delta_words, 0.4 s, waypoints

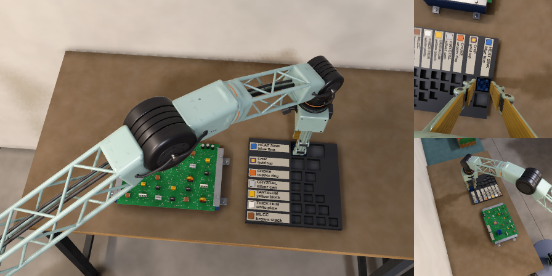R 285 1296 720, 0 100 0, 8 0 100, 46. Base. Camera 2223, -1 87 49, 100 1 0

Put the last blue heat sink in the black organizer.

R left 146 up 26 near 13 tipaway 0 B500500500
